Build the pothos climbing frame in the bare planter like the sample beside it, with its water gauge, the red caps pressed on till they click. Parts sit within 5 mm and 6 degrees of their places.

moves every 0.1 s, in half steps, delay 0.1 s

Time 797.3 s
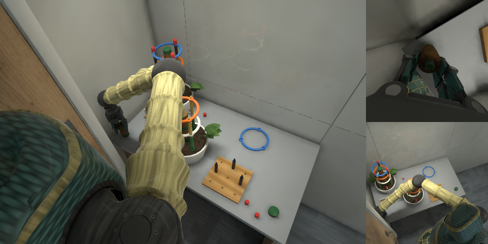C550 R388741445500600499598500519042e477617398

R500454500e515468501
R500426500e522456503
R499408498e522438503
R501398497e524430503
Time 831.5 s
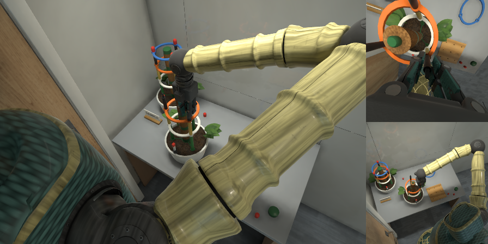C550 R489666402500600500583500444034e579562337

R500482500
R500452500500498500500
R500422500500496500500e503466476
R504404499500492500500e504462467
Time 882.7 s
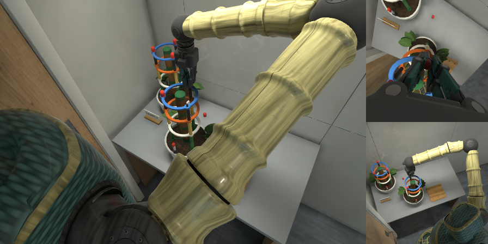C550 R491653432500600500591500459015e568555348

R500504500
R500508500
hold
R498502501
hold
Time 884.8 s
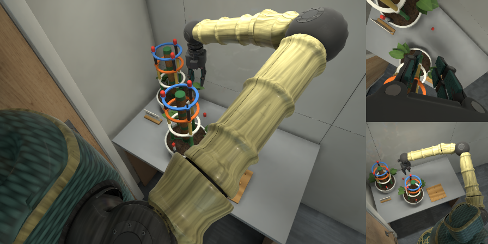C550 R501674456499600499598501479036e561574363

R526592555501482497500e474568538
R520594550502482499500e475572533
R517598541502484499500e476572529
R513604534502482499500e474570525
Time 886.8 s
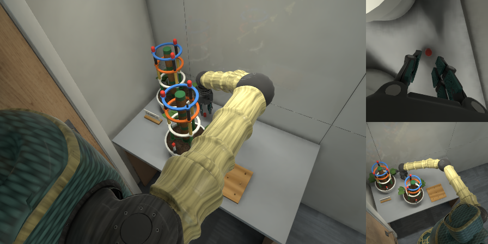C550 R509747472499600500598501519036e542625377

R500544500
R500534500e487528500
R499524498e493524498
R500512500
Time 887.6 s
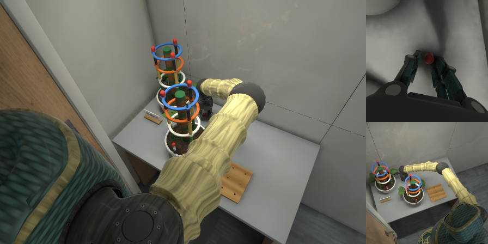C550 R509757472499600500598501519036e539631377

hold
hold
hold
hold
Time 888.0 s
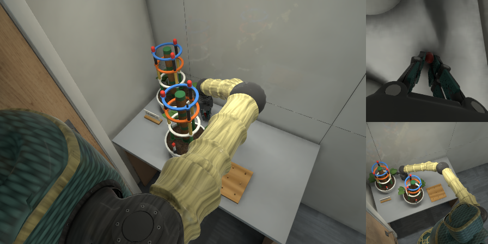C550 R509757472499600500598501519018e539631377

hold
R500482500
R500452500
R501422502e530448495
R500402500e534436494
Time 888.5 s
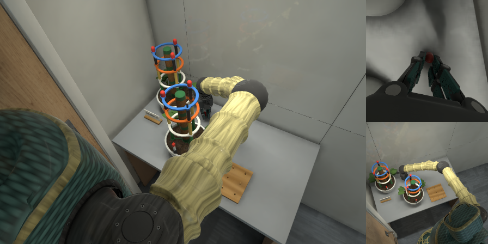C550 R509750472500600500598500519018e543624377

R500392500e532428494
R498392501e529428491
R500392500e528432489
R500392500e524432488
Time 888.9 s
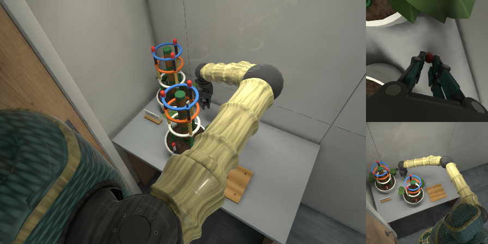C550 R509727472500600501598500519018e550608375

R500390500e520432490
R500390500e517434488
R500390500e517440486
R501392502e511438488
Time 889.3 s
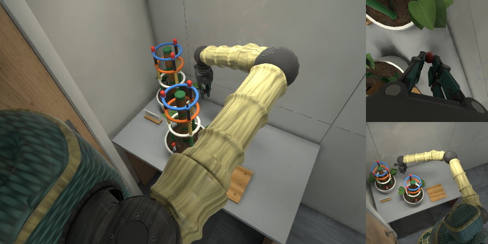C550 R509702472499600500598500519018e554593371

R500396500e510444486
R498390501e508442487
R496394495e508442485
R496394487e510440480
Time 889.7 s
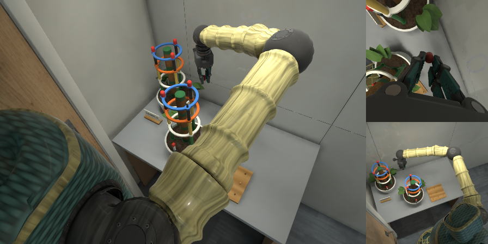C550 R509679472499600500598500519018e557580368

R493400473e516440472
R488408456e523446466
R484416438
R480430424
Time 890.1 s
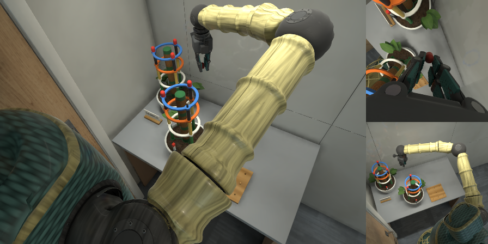C550 R507657465500600501598500519018e562566360

R477442415e534456447
R475450409e534464447
R474458405e533466445
R474462403e531468446
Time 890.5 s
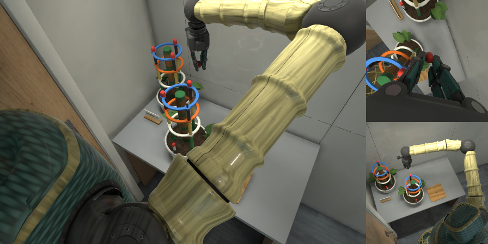C550 R502644446500600501598500519018e570557347

R473464402e527470447
R473464402e525470446
R473466402e525474446
R472470400e525478446
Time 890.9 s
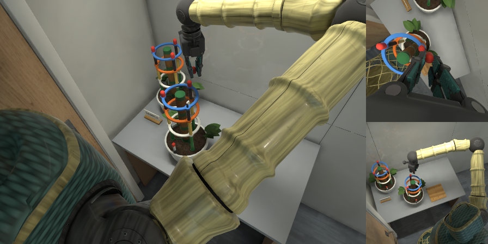C550 R496636424500600501598500519018e576550335

R473486402e521484453
R474508405e521494460
R480534424e516508478
R486560450e511520496
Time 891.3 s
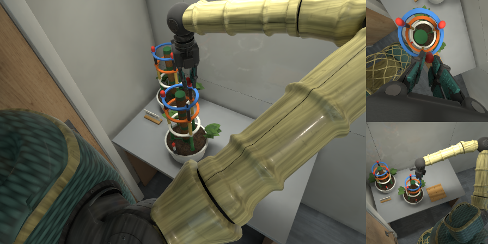C550 R491634403500600501598500519018e580548326

R492566473e506526511
R497556490e504522511
R497536499e501516510
hold
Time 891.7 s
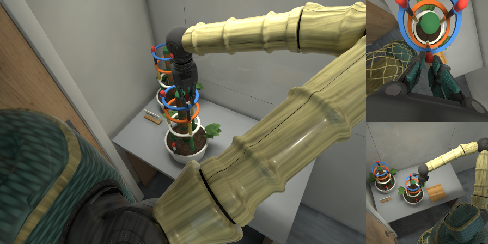C550 R490647398500600500598500519018e581553328

R497502499
hold
hold
hold
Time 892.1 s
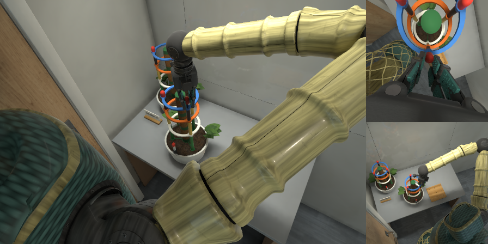C550 R489648398500600500598500519018e581553328

R500508500
R500516500
R500518500
R500518500
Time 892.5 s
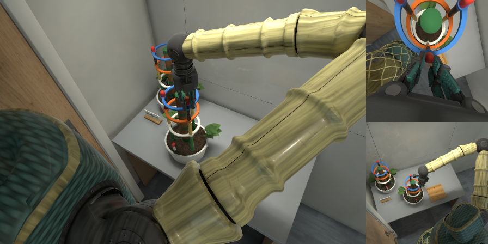C550 R490651398500600500598500519018e581554329

R498518501
R497516499
R499510498
hold
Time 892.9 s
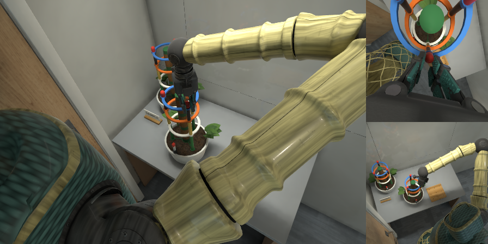C550 R489654397500600500598500519018e581555330

R500504500500500500500
hold
hold
R500514500e505514503
R500522500
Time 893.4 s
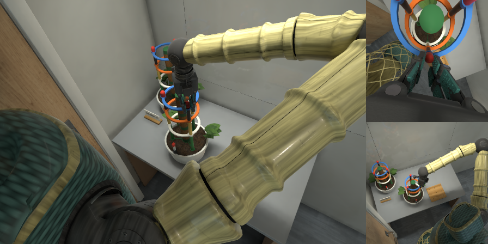C550 R489654398500600501598500519018e581556330

R500530500
R500532500
R500530500
R502522499
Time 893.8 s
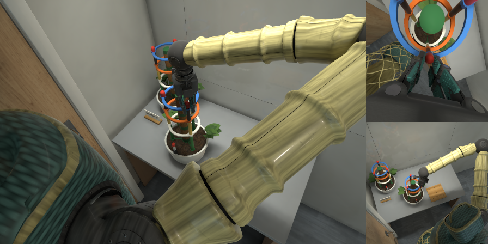C550 R489656398500600502598500519018e581557330

R501504497
R500490500
R500484500
R498484501
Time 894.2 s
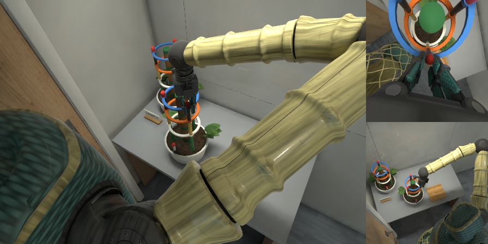C550 R490655398500600500598500519018e581555330

R497490499
hold
hold
hold
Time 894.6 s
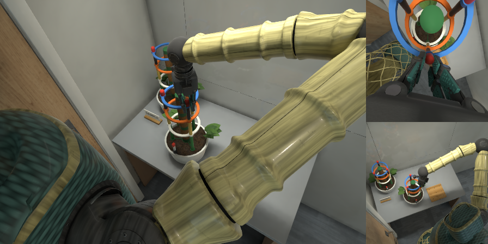C550 R490653397500600500598500519018e581555330

hold
R500510500e506512500
R500518500
R500514500
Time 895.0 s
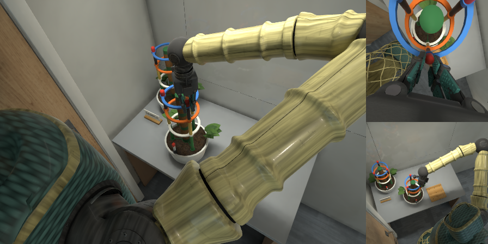C550 R490655397500600500598500519018e581556330

hold
hold
hold
hold
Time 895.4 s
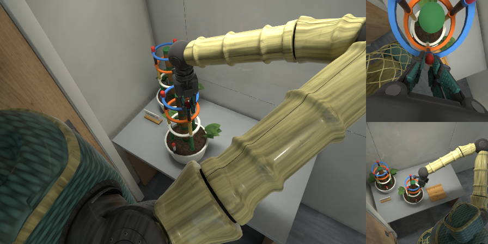C550 R490656397500600501598500519018e581557330

R498500501500500500540
R498500501500500500540
R500500500500500500540
R500500500500500500540
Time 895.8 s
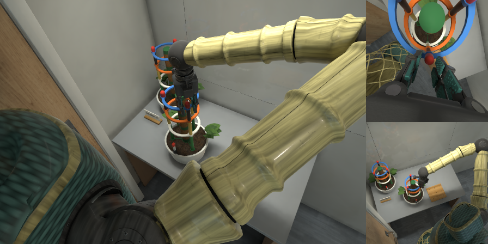C550 R490656398499600501598500519058e581557330

R500500500500500500540
R498500501500500500533
hold
hold
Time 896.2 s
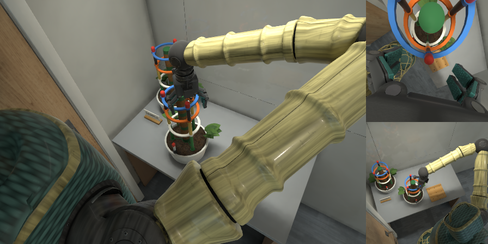C550 R490656398499600501598501519112e581557330

R499494498
R499470496
R499444490e502476479
R495432472e506474467
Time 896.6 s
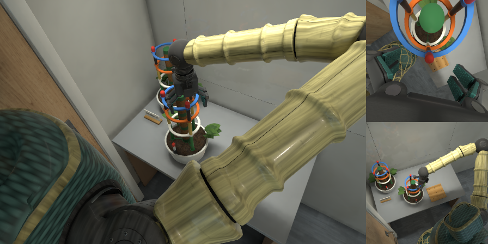C550 R490651397499600501598501519112e581554328

R494432456e508470458
R493440444497500499500e509472457
R491446440e509476457
R492460450
